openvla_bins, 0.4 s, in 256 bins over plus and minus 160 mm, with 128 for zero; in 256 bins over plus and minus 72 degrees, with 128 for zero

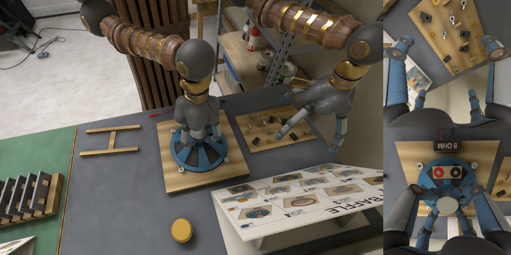R 21 20 612, 4 56 83, 84 43 -33, 44, tips 0 -30 177, 31 0 178, 0 34 178, -33 0 178. L 379 -15 615, 4 55 83, -44 -74 51, 195, tips 0 110 179, 110 0 179, 0 -110 179, -110 0 179. Base. Camera 621, -4 -56 -83

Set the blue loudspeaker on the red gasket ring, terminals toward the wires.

128 129 130 128 128 128 62 128 103 142 164 126 151 128 166 153 91 127 152 128 128 128 128 128 128 255 128 128 128 128 128 128 128 128 128 128 128 128 128 128 128
